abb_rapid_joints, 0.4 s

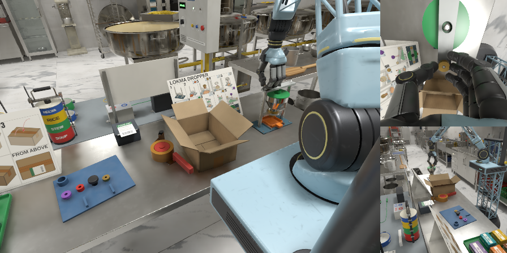R joints 30 31 -6 104 4 45 141, 602 -366 1062, 0 0 -100, -100 -2 0, 25, tips 0 -24 176, 30 16 177, 0 24 178, -30 16 177. Torso joints 589. Camera -86 406 1470, 74 -37 -56, -46 -89 -3
MoveAbsJ [29.6,31.4,-5.8,103.5,4.3,45.3,141.4], vmax, fine, tool0;
g_MoveTo 24.8;
Set_thumb [0.0,-24.4,175.9];
Set_index [30.3,15.9,176.7];
Set_middle [0.0,23.7,178.1];
Set_ring [-30.3,15.6,176.8];
Set_torso [589.1];

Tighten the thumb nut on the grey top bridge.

MoveAbsJ [24.4,31.7,-12.8,103.7,9.7,45.4,163.1], vmax, fine, tool0;
g_MoveTo 9.5;
Set_thumb [0.0,-18.0,173.7];
Set_index [30.3,16.2,176.6];
Set_middle [0.0,16.9,176.1];
Set_ring [-30.3,16.3,176.8];
